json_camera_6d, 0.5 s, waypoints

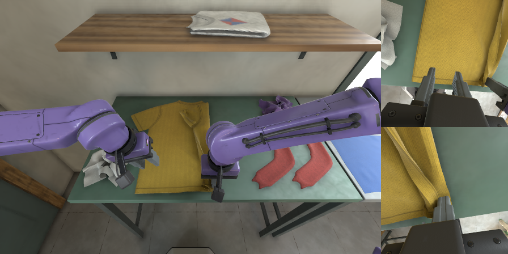R 75 170 514, 0 67 75, 100 1 0, 0. L -120 100 478, 24 50 83, 96 -23 -14, 34. Base. Head 0 48. Camera 513, 0 -67 -74
{"right": {"position": [0.075, 0.170, 0.514], "rotation": [0.013, -0.745, 0.667, 1.000, 0.012, -0.005], "gripper": 0.000}, "left": {"position": [-0.120, 0.100, 0.478], "rotation": [-0.119, -0.835, 0.537, 0.963, -0.229, -0.143], "gripper": 0.034}, "base": [0.000, 0.000, 0.000], "head": [0.000, 0.837]}

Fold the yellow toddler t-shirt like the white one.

{"right": {"position": [0.071, 0.148, 0.490], "rotation": [0.013, -0.739, 0.673, 1.000, 0.012, -0.006], "gripper": 0.015}, "left": {"position": [-0.157, 0.074, 0.517], "rotation": [-0.211, -0.875, 0.436, 0.976, -0.215, 0.042], "gripper": 0.031}, "base": [0.000, 0.000, 0.000], "head": [0.000, 0.836]}
